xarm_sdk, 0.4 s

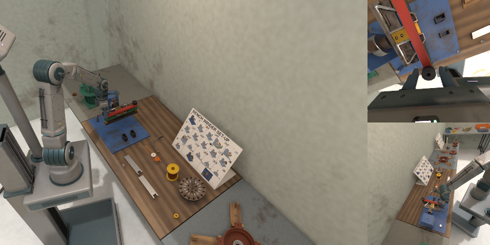R 296 338 1024, 0 0 -100, 4 -100 0, 51. Base. Camera 311 -853 2033, 30 67 -68, 94 -33 9
arm.set_servo_cartesian([296.5, 337.9, 1023.7, 179.8, 0.0, 2.5])
arm.set_gripper_position(394)
base.move(0.0, 0.0, 0.0)

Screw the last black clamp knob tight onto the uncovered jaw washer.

arm.set_servo_cartesian([296.1, 337.9, 1024.1, 179.8, 0.1, 51.4])
